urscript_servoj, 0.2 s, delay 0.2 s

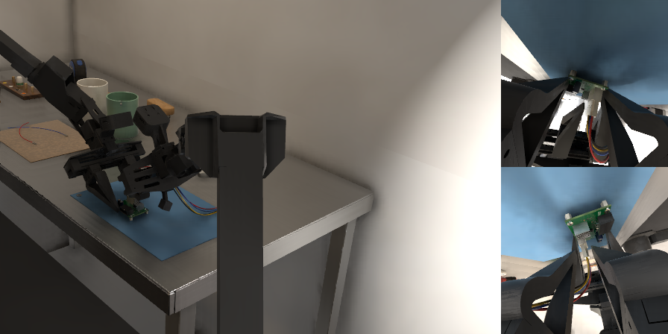R joints 54 27 88 55 35 -74, 322 62 42, -3 77 -64, -100 -2 3, 20. L joints 44 12 118 72 36 -103, 309 72 17, -2 -75 -66, 100 -2 -1, 39. Camera -224 -704 520, 68 61 -41, 70 -71 9
servoj([0.9488, 0.4747, 1.5327, 0.9668, 0.6121, -1.3001]) # right
rq_move(179) # right
servoj([0.7691, 0.2064, 2.0527, 1.2531, 0.6242, -1.7948]) # left
rq_move(105) # left

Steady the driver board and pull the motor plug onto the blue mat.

servoj([0.9505, 0.4745, 1.5402, 0.9722, 0.5986, -1.3075]) # right
rq_move(124) # left
